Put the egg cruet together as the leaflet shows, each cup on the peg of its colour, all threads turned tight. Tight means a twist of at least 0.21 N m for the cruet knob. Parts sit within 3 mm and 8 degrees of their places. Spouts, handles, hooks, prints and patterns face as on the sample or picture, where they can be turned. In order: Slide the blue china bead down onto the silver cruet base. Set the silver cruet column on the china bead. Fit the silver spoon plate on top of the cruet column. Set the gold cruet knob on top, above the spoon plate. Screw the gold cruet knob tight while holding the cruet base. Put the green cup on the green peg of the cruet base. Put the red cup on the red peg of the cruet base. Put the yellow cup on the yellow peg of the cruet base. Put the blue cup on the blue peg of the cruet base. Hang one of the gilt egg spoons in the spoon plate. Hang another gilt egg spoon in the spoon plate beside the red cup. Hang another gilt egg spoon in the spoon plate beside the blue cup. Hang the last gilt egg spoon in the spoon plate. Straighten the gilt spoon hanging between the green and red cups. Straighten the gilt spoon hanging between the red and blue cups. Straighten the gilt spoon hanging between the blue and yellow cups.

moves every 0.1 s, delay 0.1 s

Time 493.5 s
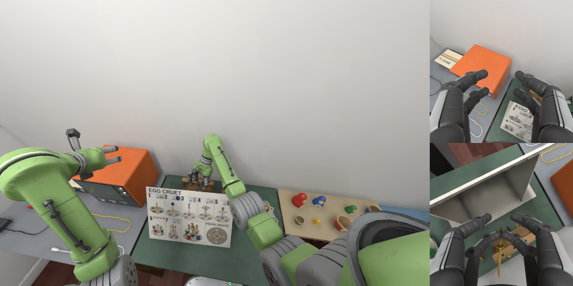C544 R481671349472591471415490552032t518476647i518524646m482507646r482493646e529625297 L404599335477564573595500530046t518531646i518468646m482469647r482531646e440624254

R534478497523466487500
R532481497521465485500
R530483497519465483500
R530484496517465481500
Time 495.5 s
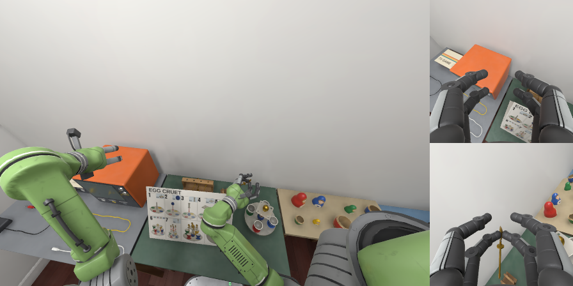C544 R543647338567516573562541434032t518476647i518524646m482507646r482493646e558652242 L404599336477564573595500530046t518531646i518468646m482469647r482531646e439624255

R523518471496501463500
R520521472497502469500
R514519479498502480500
R508516487499502490500
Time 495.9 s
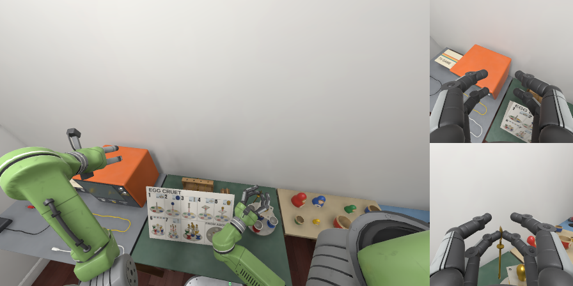C544 R552653327567484573574499432032t518476647i518524646m482507646r482493646e569649234 L404599336477564573595500530046t518531646i518468646m482469647r482531646e439624255

R503511494500501496500
R501507498
hold
R500501499500501501500
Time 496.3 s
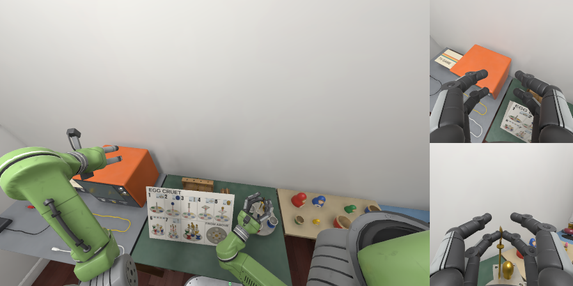C544 R555658323566478572572491432032t518476647i518524646m482507646r482493646e571649233 L404599336477564573595500530046t518531646i518468646m482469647r482531646e439624255

Re498491502
hold
hold
R501504499500500501500
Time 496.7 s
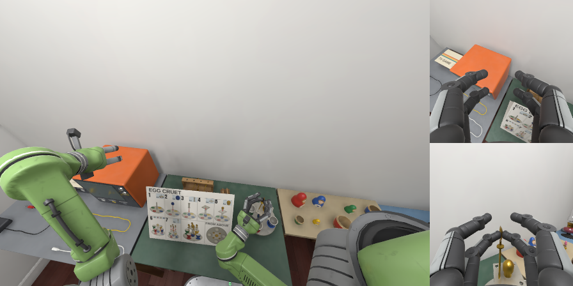C544 R554659323566478572572492431032t518476647i518524646m482507646r482493646e571649233 L404599336477564573595500530046t518531646i518468646m482469647r482531646e439624255

R501508498
R501510497500499502500
R501510498
R501509499
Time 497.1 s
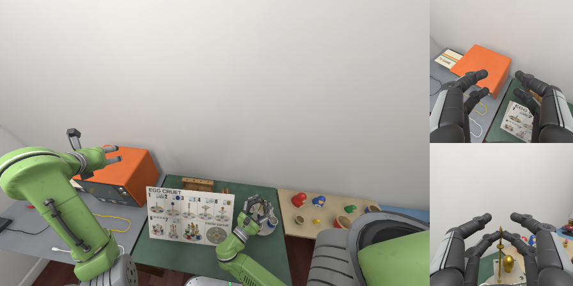C544 R555662322566480572573493432032t518476647i518524646m482507646r482493646e571649233 L404599336477564573595500530046t518531646i518468646m482469647r482531646e439624255

R500507499
R500504499
hold
hold
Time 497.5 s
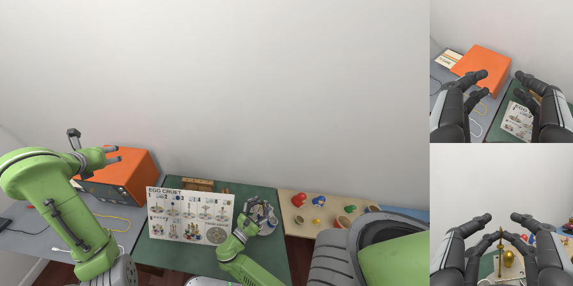C544 R555665322566480572573493432032t518476647i518524646m482507646r482493646e571649234 L404599336477564573595500530046t518531646i518468646m482469647r482531646e439624255

R500500499
R500502499
R500511499
R501521499
R501529498
